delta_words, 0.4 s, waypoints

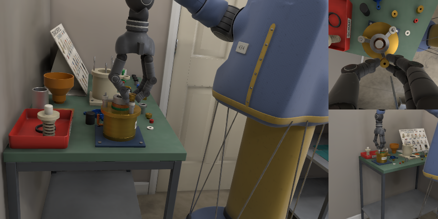R -66 240 793, 0 100 0, 91 -1 41, 12, tips 0 -18 176, 15 16 178, -15 17 178. Camera 400, 4 33 94, 99 -13 0

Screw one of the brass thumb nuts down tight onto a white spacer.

R down 1 away 3 cw 45 tipleft 1 close 11t500512495i500492497m500490497
